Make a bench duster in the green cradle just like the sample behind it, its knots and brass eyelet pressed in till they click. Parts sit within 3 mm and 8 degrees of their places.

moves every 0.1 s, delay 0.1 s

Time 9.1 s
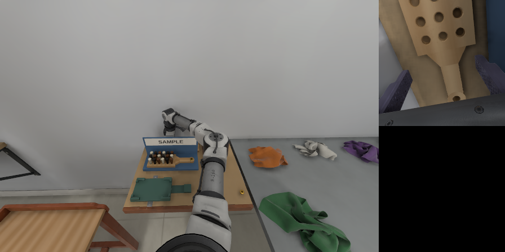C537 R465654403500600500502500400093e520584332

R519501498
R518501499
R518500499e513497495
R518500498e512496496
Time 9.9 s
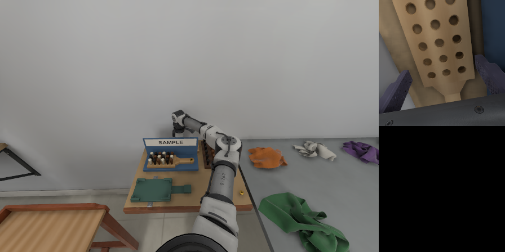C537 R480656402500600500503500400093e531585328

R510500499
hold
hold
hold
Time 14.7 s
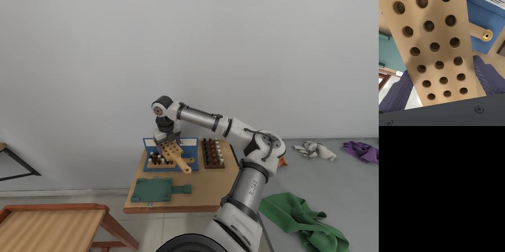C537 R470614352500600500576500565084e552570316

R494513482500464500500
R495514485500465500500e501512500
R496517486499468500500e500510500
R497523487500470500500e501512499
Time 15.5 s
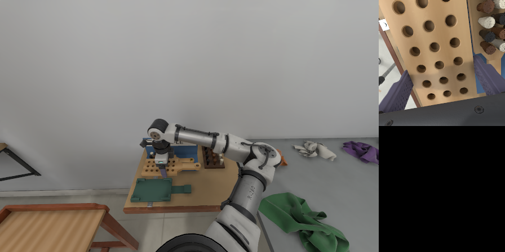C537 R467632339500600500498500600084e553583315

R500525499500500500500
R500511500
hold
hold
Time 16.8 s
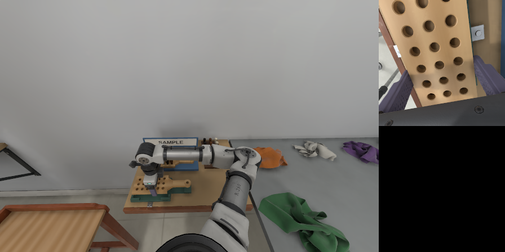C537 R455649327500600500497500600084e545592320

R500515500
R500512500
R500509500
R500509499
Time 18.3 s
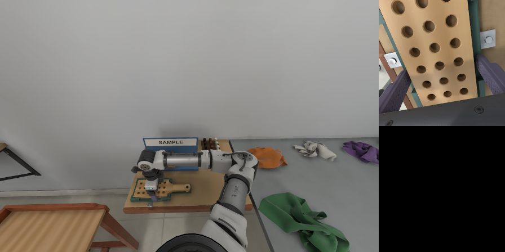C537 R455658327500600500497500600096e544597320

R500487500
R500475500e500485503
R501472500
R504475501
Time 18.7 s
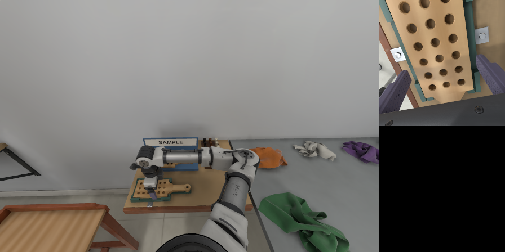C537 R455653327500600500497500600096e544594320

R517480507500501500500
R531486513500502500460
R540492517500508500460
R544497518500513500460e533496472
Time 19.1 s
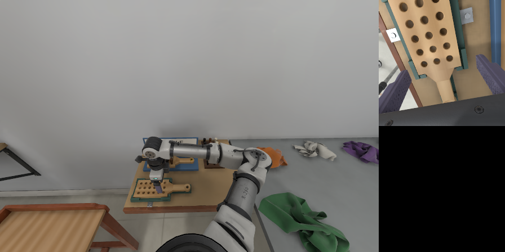C537 R464643331500600500500500600096e551589317

R545499518500516500460e531495471
R544499518500517500460
R543499518500518500465
R543500518500518500500
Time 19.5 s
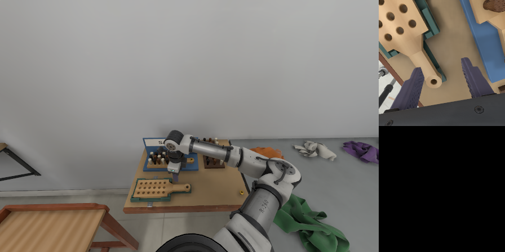C537 R483642339500600500524500597056e564588304

R543499518500517500500
R543499518500517500500e515496478
R543499518500518499500
R543499518500518499500
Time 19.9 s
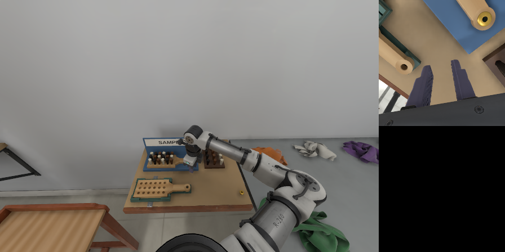C537 R501642347499600500549501587028e572588293

R543499518501517500500
R543499518501517500500
R542498517500518500500e507496487
R542498517500517500500e504495492
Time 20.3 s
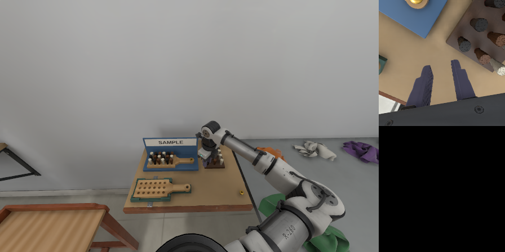C537 R520642356499600500570500571028e576588286

R544499518500516499500e504498492
R543501518500514499500e503500494
R533506514500509500500e501500498
R522511509501504500500
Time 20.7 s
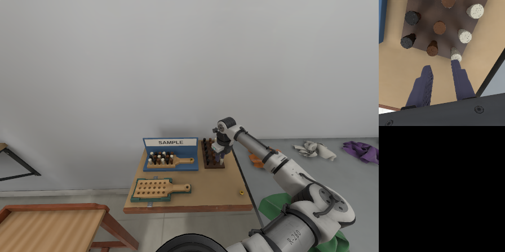C537 R538642363500600500584500554028e578587283

R511510504
R503504501
hold
hold
R499505501
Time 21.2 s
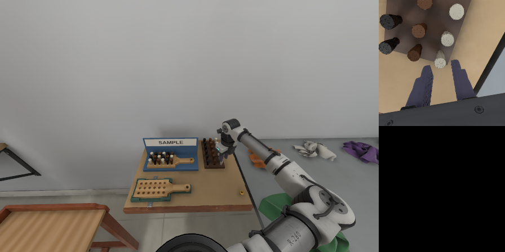C537 R542645365500600500585500552028e578589282

R498511501
R499513501
R499512500
R500508500
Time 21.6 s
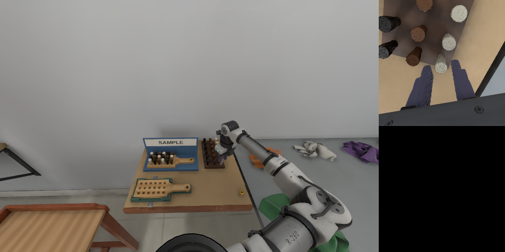C537 R542649365500600500585500553028e578590282

R500504500
R500502500
hold
hold
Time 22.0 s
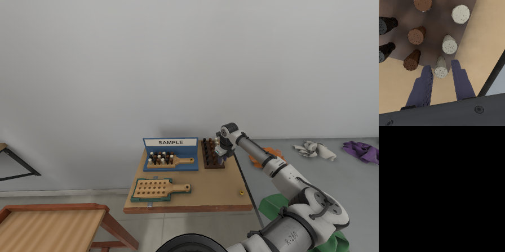C537 R542651365500600500585500553028e578592282

R500500500500500500472
hold
hold
hold
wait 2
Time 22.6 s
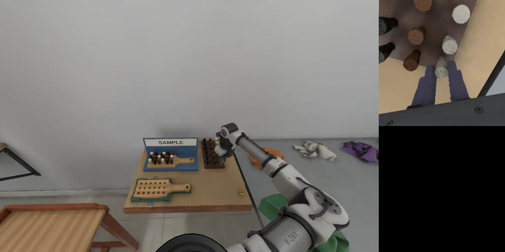C537 R542651365500600500585500553018e578592282

R500497500
R500483500
R499468499e502481501
R497458499
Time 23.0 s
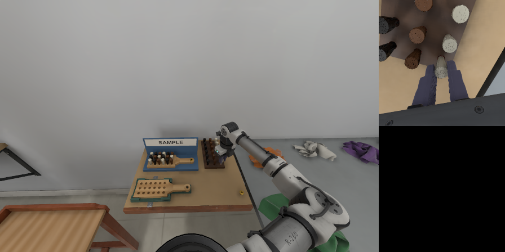C537 R542650365500600500585500553017e578591282

R491457497
R475468493499499500500
R460483489499498500500e495491511
R452493486500496500500e494496512
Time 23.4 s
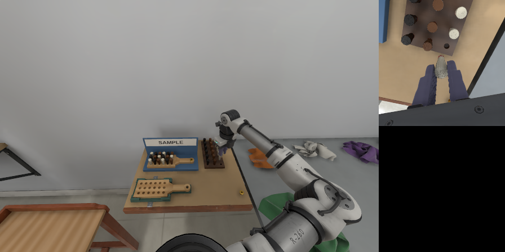C537 R537632364500600500585500553017e578582284

R449498485500496500500e493499514
R448501485500496500500e491502517
R448501485500495501500e489501519
R448501485500495501500e486499523
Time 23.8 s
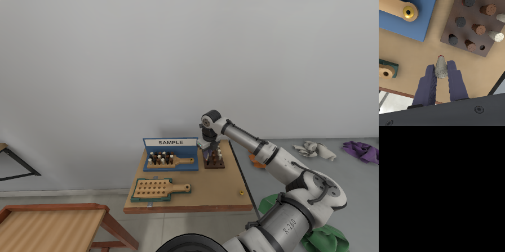C537 R515630357501600500582499558017e575582290

R449502485500495500500e483500525
R449501485500495500500e480502527
R448500485500496501500e479499527
R448501485499496501500e474500530
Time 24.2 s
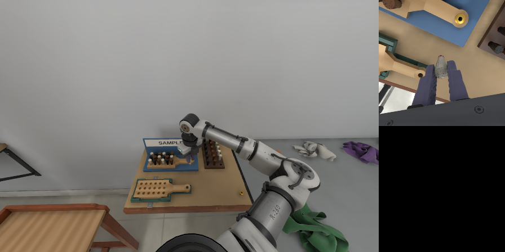C537 R493631350501600501577499564017e568582301

R449500486500495500500e472499530
R448500485500495500500e469499530
R448500484500496501500e466497529
R448501485500496501500
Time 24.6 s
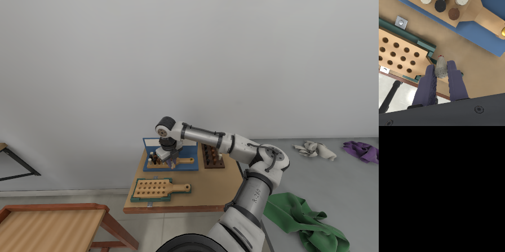C537 R473630344500600500573499568017e555580314

R449501485500496500500
R448500485500497500500
R449500485
R456500487e461496518
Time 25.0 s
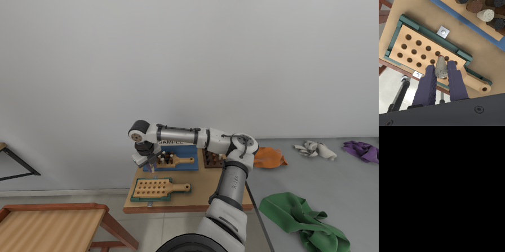C537 R448630337501600500569500572017e537579326

R466501490
R481500494
hold
R500500500
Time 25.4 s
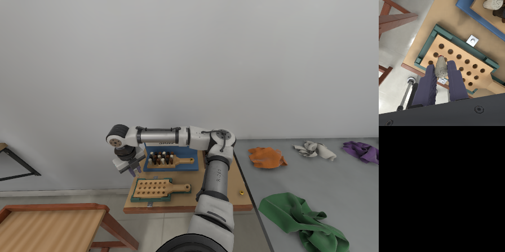C537 R434631332501600500569500573017e523579332

hold
hold
hold
R502514501
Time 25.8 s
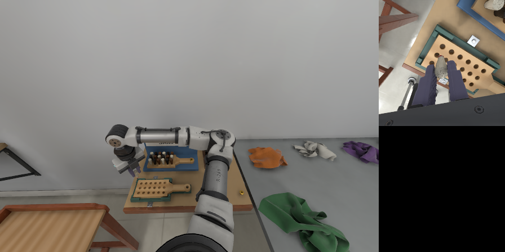C537 R434631332500600500569500573017e523579331

R502527502
R501528502
R501522501
R501513500
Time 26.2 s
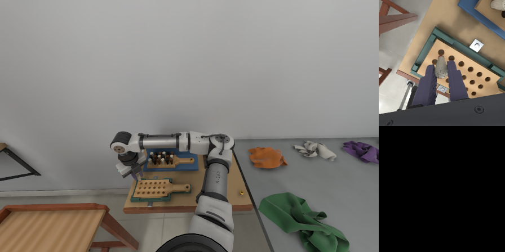C537 R434641332500600500569500573017e524584331

R500506500
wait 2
R500500500
hold
R500501500
R500503500
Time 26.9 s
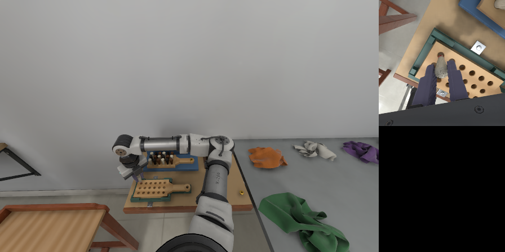C537 R434643333500600500569500573017e524586331

R500505500
R500508501e500500500
R500510500
R500510500
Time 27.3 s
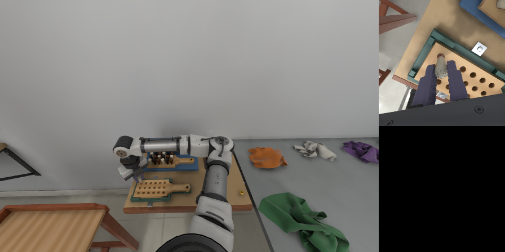C537 R434645333500600500569500573017e524587331

R500511500
R500510500
R500512500
hold
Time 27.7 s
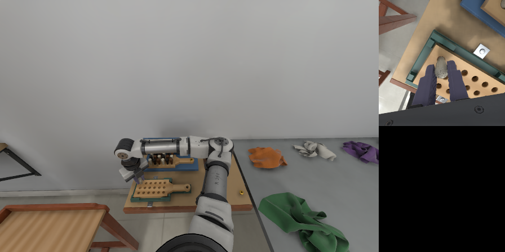C537 R434648333500600500569500573017e524588331

hold
R500506500
R500502500500500500510
R500501500500500500507
hold
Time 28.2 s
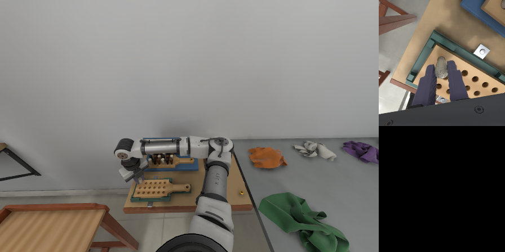C537 R434648333500600501569500573017e524588331

hold
hold
hold
R500497500
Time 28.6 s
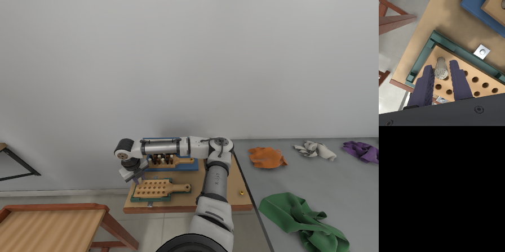C537 R434648333500600500569500573024e524588331

R500486500
R500475500
R502472500e500483501
R506476501500500500504
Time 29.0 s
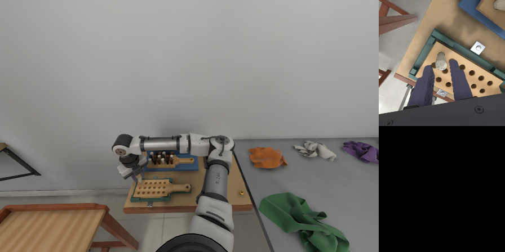C537 R434643333500600500569500573024e524586331

R520485507
R535494513499501500500
R544500516499503500500e540500482
R547502516500504500500e540499479
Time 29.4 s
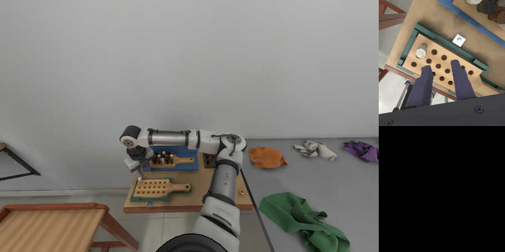C537 R442635336500600500569500572028e532581328

R548503517500505500500e541500476
R549503517500506499500
R549503517500506499500
R548504517500505500500
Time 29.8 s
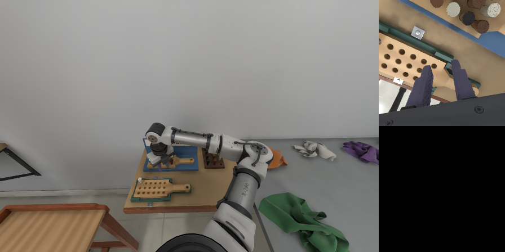C537 R465637344500600500575500566028e550583318

R548503517500506500500e528502474
R548503517500506499500e527497474
R548504517500506499500
R549504517500506500500
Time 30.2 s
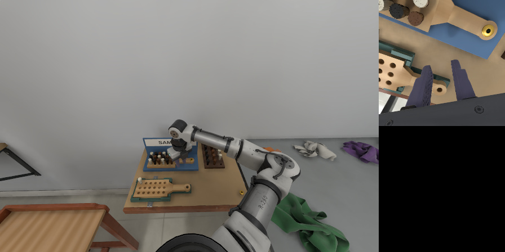C537 R486638352500600500580500559028e562583307

R549503517500505500500
R548503516500505500500e515500479
R547504516e513498481
R546506516500501499500e511499483
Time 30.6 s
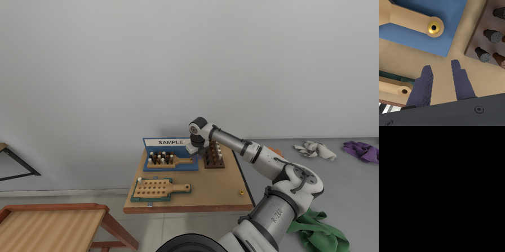C537 R504640358499600500584501554028e571584296

R538511514500501499500
R527514510
R514510505
hold
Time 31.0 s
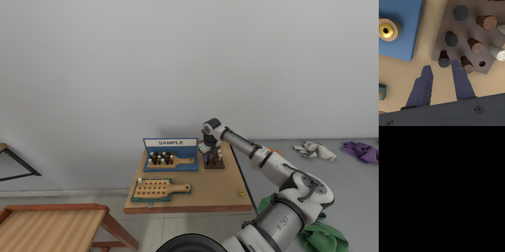C537 R522645364500600500585500552028e574587291

R500500500
hold
R500502500
R500506500
R499511499
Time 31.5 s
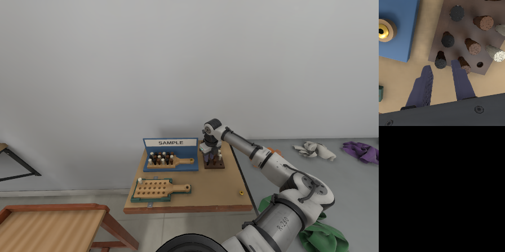C537 R522646365500600500585500552028e574587291

R499513499
R500513500
R500509501
R500505500
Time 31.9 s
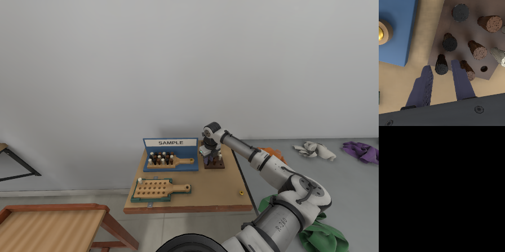C537 R522651364500600500585500552028e574590290

hold
hold
R500500500500500500472
hold
hold
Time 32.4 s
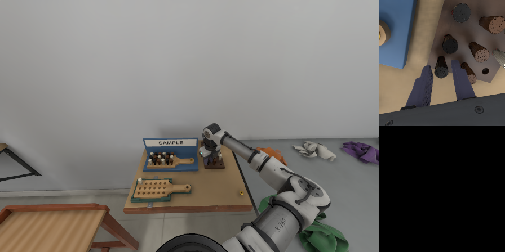C537 R522652364500600500585500552028e574591290

hold
R500497500
R500484500
R499470500
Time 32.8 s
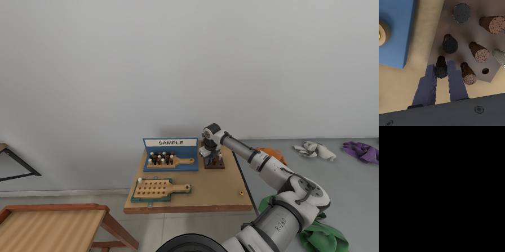C537 R522652364500600500585500552017e574590290

R498460499
R494458498
R481467492500499500500e497483507
R466479486500497500500e495488510
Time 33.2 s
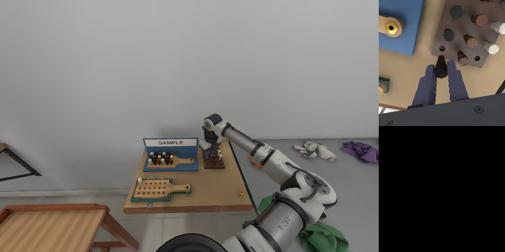C537 R521639364500600500585500552017e574584291

R458490482500496500500e492495513
R454496481499495500500e489498517
R453501480499495501500e487500519
R452502480500495501500e486499519
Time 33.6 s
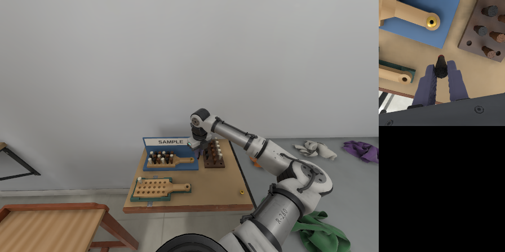C537 R504629357501600500582499557017e571579297

R452501480500495500500e483500522
R452500480500495500500e480500524
R452501481500495501500e477500525
R453501481500494501500e474497525
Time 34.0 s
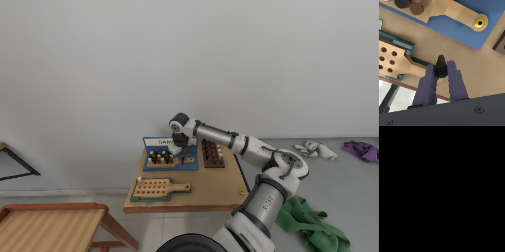C537 R486629349501600500578499562017e563578306

R453501480500494500500
R453501480500495500500
R452500480500495501500
R452501480500495501500
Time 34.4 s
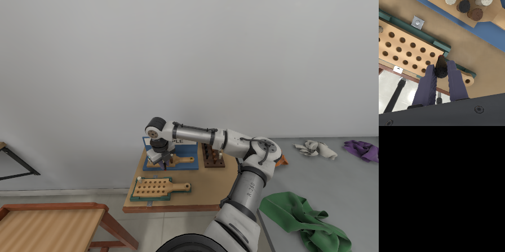C537 R463628339500600500572499569017e550576318

R453501480e460497523
R454501481500498500500e459494521
R460500483
R469500487
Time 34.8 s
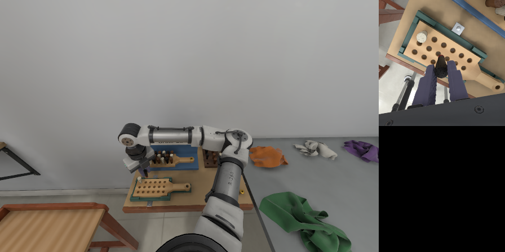C537 R443629330500600500569500573017e533576328

R483500493
R494500498
hold
hold
